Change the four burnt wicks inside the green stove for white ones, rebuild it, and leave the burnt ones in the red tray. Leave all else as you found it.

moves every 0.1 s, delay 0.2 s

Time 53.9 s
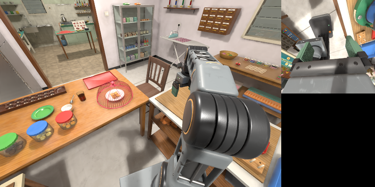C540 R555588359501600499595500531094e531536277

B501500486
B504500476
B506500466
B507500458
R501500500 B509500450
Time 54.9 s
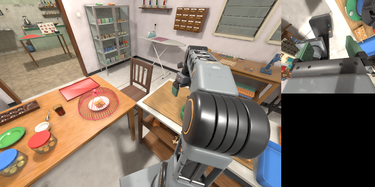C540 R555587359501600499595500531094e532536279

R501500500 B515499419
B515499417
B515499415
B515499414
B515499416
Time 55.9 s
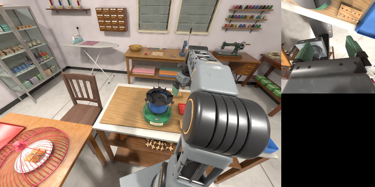C540 R555587359500600499595500531094e531536278

B510499445
B509499452
R499500500 B507499461
B505499470
B504500478
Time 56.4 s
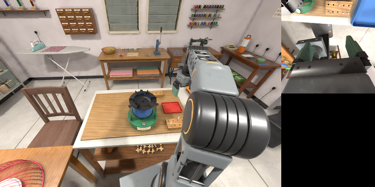C540 R555587359500600499595500531094e531536278

B502500488
R499500501
hold
hold
hold
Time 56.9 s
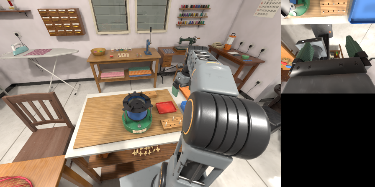C540 R555587359500600499595500531094e531536278

hold
R495501501500497500460
R488503502500494500460
R475507503500493500460
R463510505500493500500
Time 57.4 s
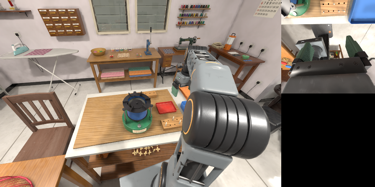C540 R553588359501600499594500533094e531536278

R454513506500493500460
R450515507500494501460
R448515507500494501460
R448517507500493501460
R449520507500492501466
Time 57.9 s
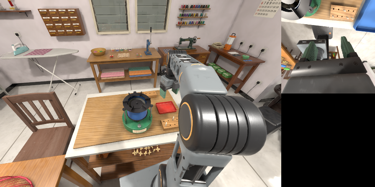C540 R535593362501600499590500544064e529536278

R452524507500491501500
R460528506500490500500
R469530504500490500500
R483525502500492501500
R493517501500495501500
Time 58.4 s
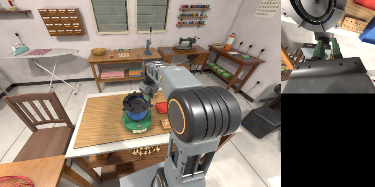C540 R509605365501600499582500557021e526537285

R499509500
hold
hold
hold
hold
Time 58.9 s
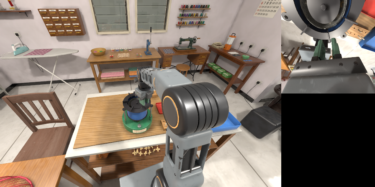C540 R505613366500600499577500564021e524538288

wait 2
R500505500
R501512501
R501520501
R501525500500499500500
R501522500
R500515500
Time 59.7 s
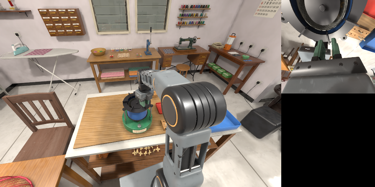C540 R505619366500600499577500564021e524539291

R500507500
R500503499
hold
R500500500500500500478
hold
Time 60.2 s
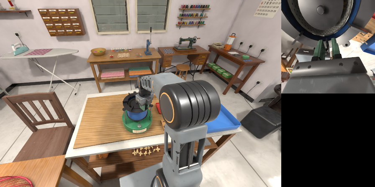C540 R505624366500600499577500564021e523539292

hold
hold
hold
hold
hold
hold
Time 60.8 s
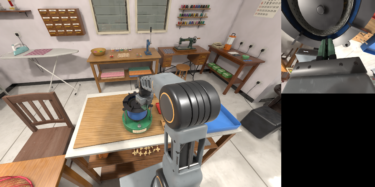C540 R505624366500600499577500564004e523539292

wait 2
R500497500
R500493500
R500488501
R500484501
R500483500
R500487500
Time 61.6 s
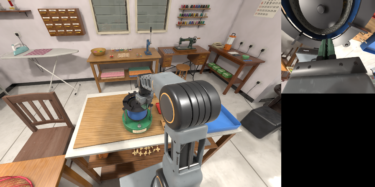C540 R505621366501600498577500564004e524539291

hold
hold
R500498500
hold
R499497500
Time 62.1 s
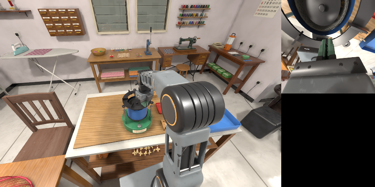C540 R505618366501600498577500564004e524539290

R496494502
R491490504501500501500
R477491508
R463496512
R453504516501500501500
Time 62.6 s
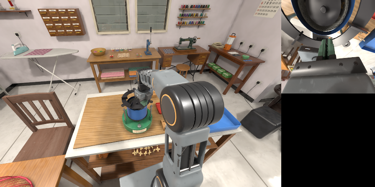C540 R503615367501600498577500564004e523539291

R449509517
R447511516
R446512514
R445513512
R445514509
